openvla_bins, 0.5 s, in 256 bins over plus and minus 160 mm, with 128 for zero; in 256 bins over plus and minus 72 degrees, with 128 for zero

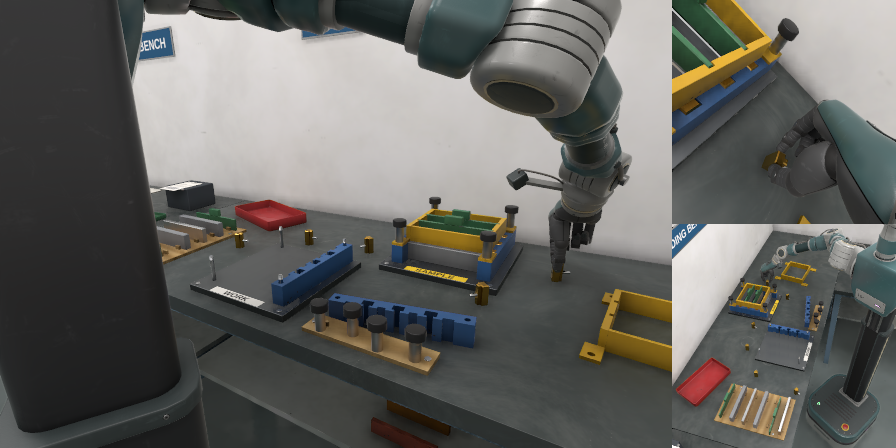R 412 69 751, 3 95 31, 37 -30 88, 6, tips 15 31 125, 16 61 126, 6 44 74, -10 40 66, -21 39 59. Base. Camera 347, -3 -95 -30

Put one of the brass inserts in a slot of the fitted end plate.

128 129 128 128 128 128 0 129 136 125 129 120 124 128 128 126 128 128 126 128 128 126 128 128 128
